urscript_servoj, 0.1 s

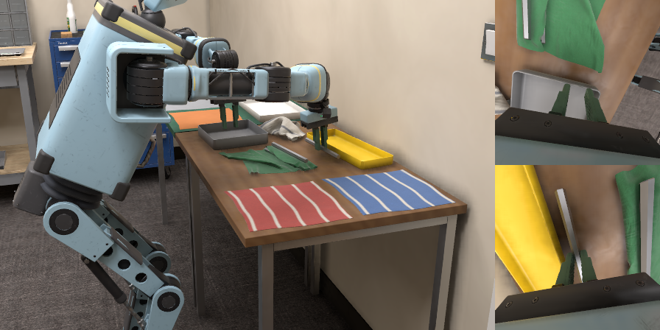R joints 114 -3 -99 46 -92 76 -47, 641 6 813, 10 1 -99, -99 -12 -11, 14. L joints 117 51 -95 132 -95 78 -4, 382 165 867, 2 -14 -99, -100 -9 -1, 29. Torso joints 378. Base. Camera -106 -1612 1381, 28 90 -34, 95 -30 -1
servoj([1.9839, -0.0497, -1.7256, 0.8024, -1.6090, 1.3187, -0.8190]) # right
rq_move(223) # right
servoj([2.0429, 0.8892, -1.6581, 2.3012, -1.6619, 1.3595, -0.0689]) # left
rq_move(189) # left
set_torso([0.378])
set_base([0.000, 0.000, 0.0000])

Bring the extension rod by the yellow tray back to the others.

servoj([2.0277, 0.0265, -1.7315, 0.9935, -1.6349, 1.3144, -0.7141]) # right
rq_move(238) # right
servoj([2.0431, 0.8887, -1.6581, 2.3020, -1.6622, 1.3600, -0.0673]) # left
set_base([0.000, 0.000, -0.0001])
